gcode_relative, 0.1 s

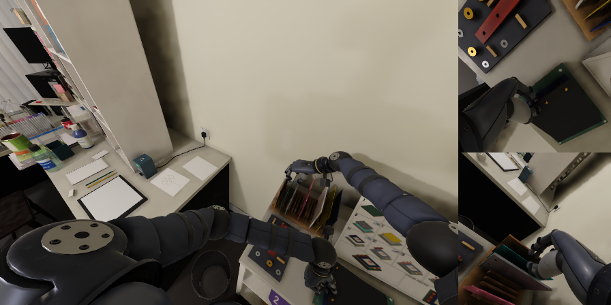R 679 5 181, 10 6 -99, 10 99 7, 13, tips 15 32 124, 24 61 126, 6 61 125, -10 40 66, -21 39 60. L 381 -212 53, -13 -81 -57, -8 -57 82, 0, tips 14 -41 123, 23 -55 125, 6 -55 126, -10 -43 56, -22 -41 51. Base. Camera 125 42 739, 67 37 -64, 48 -88 0

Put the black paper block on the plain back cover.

T1 G91 G1 X0.3 Y-0.1 Z-0.1 A0.0 B0.0 C0.0 S13.2
